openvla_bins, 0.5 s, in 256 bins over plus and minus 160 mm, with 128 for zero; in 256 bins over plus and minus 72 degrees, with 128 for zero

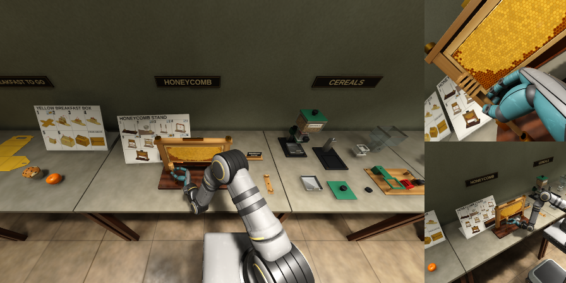R -194 150 760, -94 -24 24, 34 -66 66, 6, tips 13 28 104, 20 47 105, 6 47 105. Base. Head 0 45. Camera 783, 0 -71 -71

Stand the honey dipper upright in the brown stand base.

127 132 135 127 128 128 0 128 128 128 128 128 128 128 128 128 128 128 128 128 128
